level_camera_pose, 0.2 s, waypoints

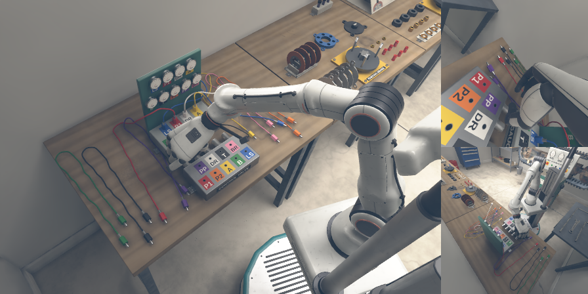R -81 990 626, -23 96 17, -73 -6 -68, 20, tips 24 38 155, 24 96 157, 9 62 105, -14 57 94, -31 56 84. Base. Camera 1059, 4 82 57, 100 -5 0
R480747406477596517427494432020t500500500i500500500m500500500r500500500l500500500 B500500500

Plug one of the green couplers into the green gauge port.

R472748392489599504425494435020r500500499l501499501
